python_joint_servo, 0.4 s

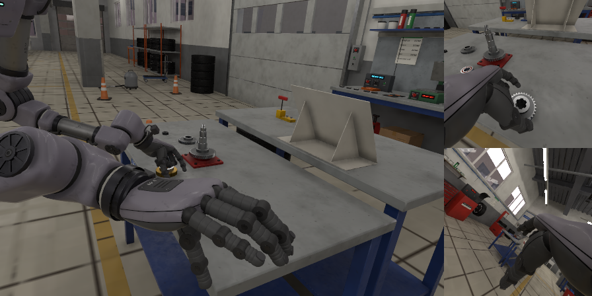R joints -8 2 120 145 36 -149, 538 -241 260, 66 -27 -70, 68 -19 71, 96, tips 15 -12 123, 26 105 124, 5 106 125, -16 106 122, -40 102 103. L joints -28 7 106 -27 -46 100, 353 359 74, 46 -23 -86, -34 -94 7, 52, tips 15 -1 125, 25 -92 126, 5 -44 74, -11 -40 66, -27 -38 59. Torso joints 593. Base. Camera 512 -497 484, -1 94 -34, 100 3 7
right.servo_j([-0.139, 0.032, 2.092, 2.536, 0.629, -2.607])
right.gripper.move(0.096)
right.move_thumb(0.015, -0.012, 0.123)
right.move_index(0.026, 0.105, 0.124)
right.move_middle(0.005, 0.106, 0.125)
right.move_ring(-0.016, 0.106, 0.122)
right.move_little(-0.040, 0.102, 0.103)
left.servo_j([-0.481, 0.130, 1.850, -0.470, -0.809, 1.753])
left.gripper.move(0.052)
left.move_thumb(0.015, -0.001, 0.125)
left.move_index(0.025, -0.092, 0.126)
left.move_middle(0.005, -0.044, 0.074)
left.move_ring(-0.011, -0.040, 0.066)
left.move_little(-0.027, -0.038, 0.059)
torso.move(0.593)
base.move(0.000, 0.000, 0.000)

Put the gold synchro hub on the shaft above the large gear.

right.servo_j([-0.140, 0.032, 2.092, 2.534, 0.628, -2.606])
left.servo_j([-0.484, 0.130, 1.851, -0.471, -0.807, 1.754])
left.move_thumb(0.015, -0.001, 0.124)
left.move_index(0.025, -0.093, 0.126)
left.move_ring(-0.012, -0.040, 0.065)
base.move(-0.046, 0.067, -0.051)
